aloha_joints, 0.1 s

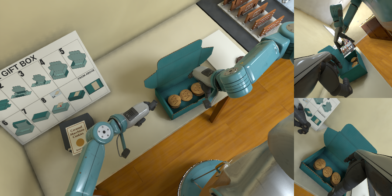R joints 80 19 -80 126 41 -110 95, 414 -27 149, 0 0 -100, 100 -2 0, 71, tips 15 -12 123, 16 104 124, 6 43 77. L joints 64 69 -72 112 129 -38 -67, 432 176 120, 10 -41 -91, -21 88 -42, 22, tips 17 -21 107, 17 -73 107, 7 -44 74. Torso joints 294. Base. Camera 162 284 900, 38 -16 -91, -50 -86 -6
[1.109, 1.209, -1.261, 1.946, 2.251, -0.662, -1.169, 0.23, 0.017, -0.021, 0.107, 0.017, -0.073, 0.107, 0.007, -0.044, 0.074, 1.399, 0.326, -1.398, 2.201, 0.710, -1.918, 1.653, 0.74, 0.015, -0.012, 0.123, 0.016, 0.104, 0.124, 0.006, 0.043, 0.077, 0.294, 0.000, 0.000, 0.000]

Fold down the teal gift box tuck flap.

[1.111, 1.207, -1.262, 1.947, 2.247, -0.660, -1.165, 0.22, 0.017, -0.021, 0.107, 0.016, -0.073, 0.107, 0.006, -0.044, 0.074, 1.403, 0.326, -1.394, 2.198, 0.715, -1.918, 1.650, 0.64, 0.015, -0.003, 0.124, 0.015, 0.099, 0.125, 0.006, 0.043, 0.074, 0.294, 0.000, 0.000, 0.000]
